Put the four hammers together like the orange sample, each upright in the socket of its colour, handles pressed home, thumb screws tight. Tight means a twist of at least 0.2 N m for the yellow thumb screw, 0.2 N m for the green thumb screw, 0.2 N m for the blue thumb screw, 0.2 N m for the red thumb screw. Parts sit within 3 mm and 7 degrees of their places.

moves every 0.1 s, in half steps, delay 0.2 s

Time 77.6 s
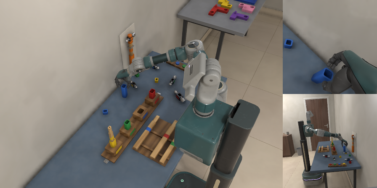C548 R458799540500600500408500538041t515519624i524574625m506574625r490540566l479539560e559725530

R501502496t500505500i500497500m500497500r500500499
Rt500498501i500501501m500501501r500500501
Rt500502500i500499500m500499500r500501500
Rt500499500
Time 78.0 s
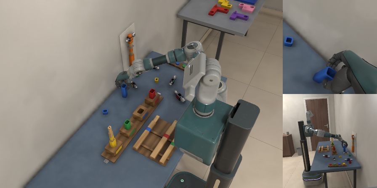C548 R458801540500600500408500538033t515524624i524571625m506571625r490540566l479539559e559726530

Rt500504500i500495500m500495500
Rt500504500
Ri500496500m500496500
Rt500499500i500495500m500495500
Rt500502500i500499500m500499500
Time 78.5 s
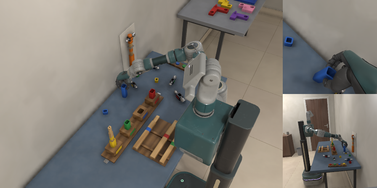C548 R458801540500600500408500538027t515526624i524568625m506568625r490541566l479539560e559726530

Rt501510498i499496499m500496499r500500499l500500499
Rt502519495i499494498m500495497r500500497l500500497
Rt502521493i499491497m500492496
Rt501519494m500491496r500500497l501500497
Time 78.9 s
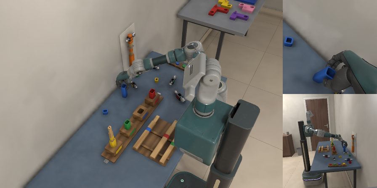C548 R458801540500600500408500538024t516527624i523567625m506567625r490541565l479539558e559726530

Rt501519494i499489497m500490496r500500497l501501497
Rm500490497
Rr500500497l500500498
Rr500501497l500500498
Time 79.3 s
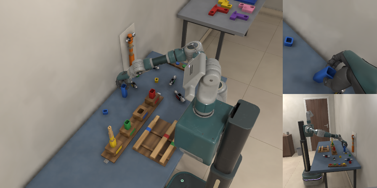C548 R458801540500600500408500538023t515529624i524566625m507567625r490540561l479540555e559726530

hold
R501490498
R501478496r500501498l500501498
R510466485
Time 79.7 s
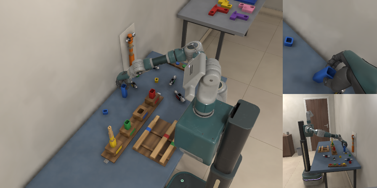C548 R458800540500600500408500538023t515529624i524566625m507566625r490541558l479540553e559726530

R524460466
R539456448500504500500r499501499l500501499
R550454432500508500500
R553454423501512502500
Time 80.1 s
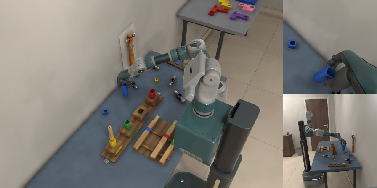C548 R462793534500600500408500539023t515529624i524566625m507566625r490542556l478541551e565723531

R551454422501514502500e537484500
R546454419498516501500e523480500
R543456417498516501500
R540466414498512501500
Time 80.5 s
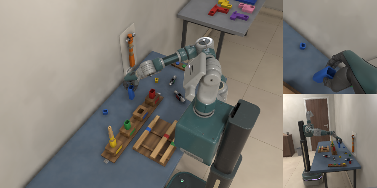C548 R473783518498600500412498548023t515529624i524566625m507566625r490543556l478542551e573719531

R540480412500508500500
R536500421
R529518440500502500500
R519526464
